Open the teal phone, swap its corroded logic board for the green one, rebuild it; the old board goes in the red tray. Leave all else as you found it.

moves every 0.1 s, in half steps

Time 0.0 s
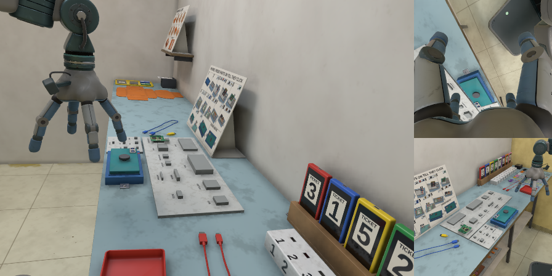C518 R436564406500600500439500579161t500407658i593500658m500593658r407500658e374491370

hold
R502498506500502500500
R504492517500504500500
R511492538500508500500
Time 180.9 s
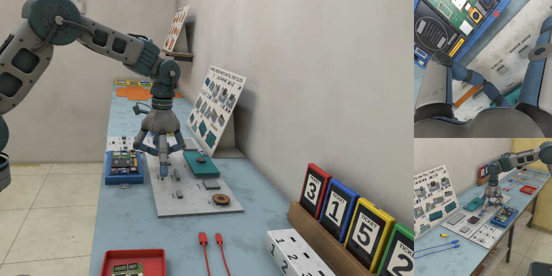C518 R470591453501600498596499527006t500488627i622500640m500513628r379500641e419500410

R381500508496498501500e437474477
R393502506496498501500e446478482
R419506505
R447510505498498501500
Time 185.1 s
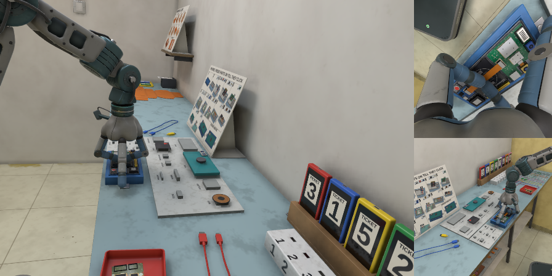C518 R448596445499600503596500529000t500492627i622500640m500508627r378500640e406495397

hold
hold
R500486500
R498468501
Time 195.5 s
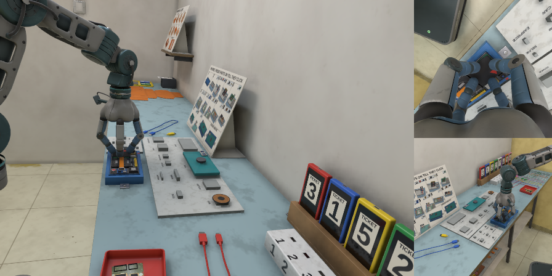C518 R442588460500600500596500529030t500479657i529500658m500528658r472500658e405494405

R501504502
R501500502
Rt500500499i496500499m500496498r504500498
Rt500494500i500500499m500500499r499500499
Rt500489500i502500500m500504499r496500499
Ri503500500m500504500r496500500
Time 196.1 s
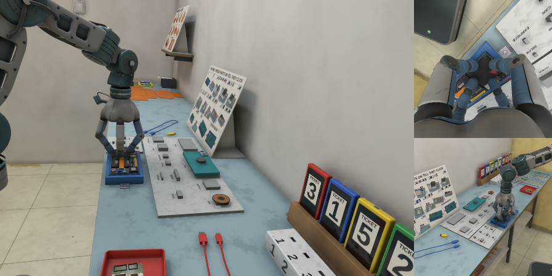C518 R442588460500600500596500529035t500474657i529500657m500528657r471500657e405494405

Ri503500500m500505500r495500500
Rm500502500r498500500
hold
Rm500502501
R500498500
R505492496
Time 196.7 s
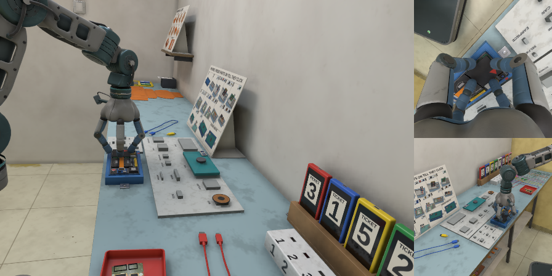C518 R442588460500600500596500529045t500468657i532500657m500532657r468500657e405494405

R527484483
R557482465t500503500i496500500m500496500r504500500
R584488448t500503499i496500499m500495498r504500499
R601496440t500503500i497500500m500496500r503500500
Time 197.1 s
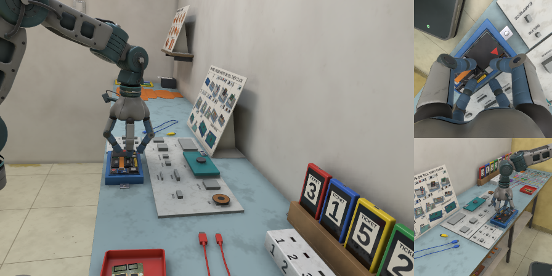C518 R453585454500600500596500529041t500470657i530500657m500530657r470500657e408495403

R607500435t500502499i497500499m500496498r503500499
R608500433t500499501i501500501m500501501r499500501e549526487
R608500433t500502499i496500499m500496499r504500499
R611500434t500499501i501500501m500502501r499500501
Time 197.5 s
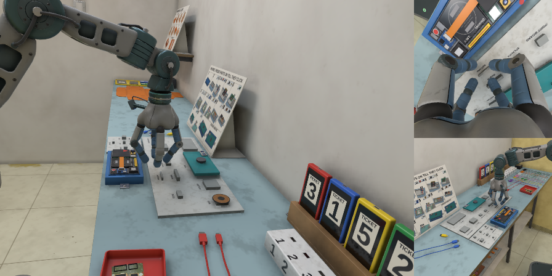C518 R473585441499600500596501529038t500471657i529500657m500528657r471500657e419500401

R611500436t500502499i496500499m500496499r504500499
R610500435t500499501i501500501m500501501r499500501
R608502433m500501501
R607502437
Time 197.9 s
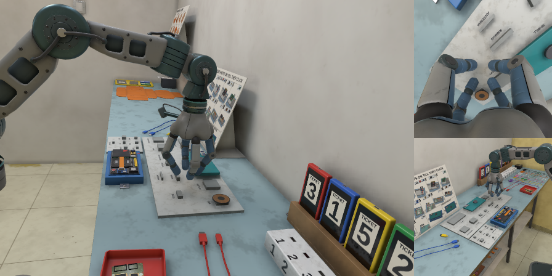C518 R500585425499600500596501529037t500471657i527500657m500527657r472500657e434508400

R598502442
R586502450t500501500m500501500
R563506466
R539510481
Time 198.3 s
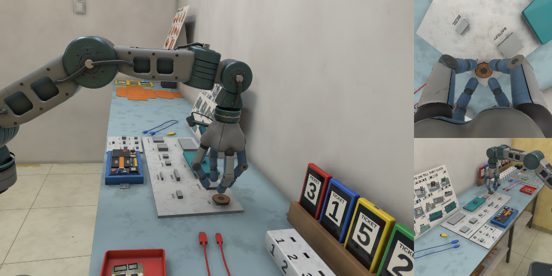C518 R518585414499600500596501529038t500472658i528500658m500528658r472500658e448520400

R518508493
hold
hold
R500498503
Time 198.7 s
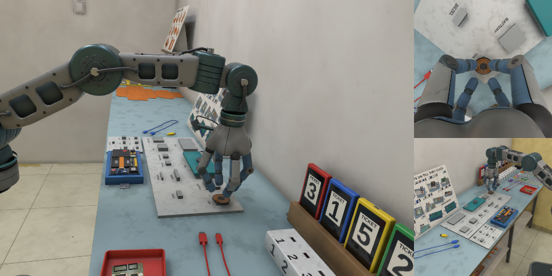C518 R520586413500600500596500529038t500472658i528500658m500528658r472500658e449522400

hold
hold
R501510502
R503520500
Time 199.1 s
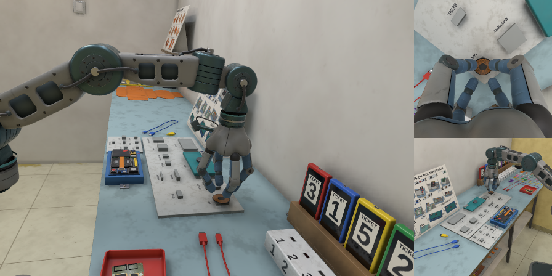C518 R520588414500600500596500529038t500472658i528500658m500528658r472500658e449522400

R502524499e503510495
R500518500e501508494
R500514500e500504497
R501510502e499502498
